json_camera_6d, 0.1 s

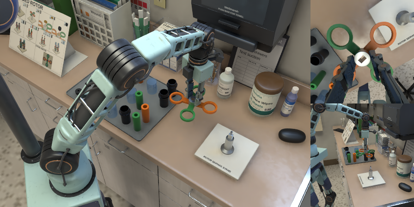R 144 -25 1176, 1 66 75, 58 61 -55, 34. Base. Camera 1077, -3 -66 -75
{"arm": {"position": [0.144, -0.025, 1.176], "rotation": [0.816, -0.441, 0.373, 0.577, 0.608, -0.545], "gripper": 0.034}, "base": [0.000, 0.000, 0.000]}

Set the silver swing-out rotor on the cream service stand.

{"arm": {"position": [0.188, -0.003, 1.151], "rotation": [0.850, -0.404, 0.337, 0.526, 0.632, -0.570], "gripper": 0.026}, "base": [0.000, 0.000, 0.000]}
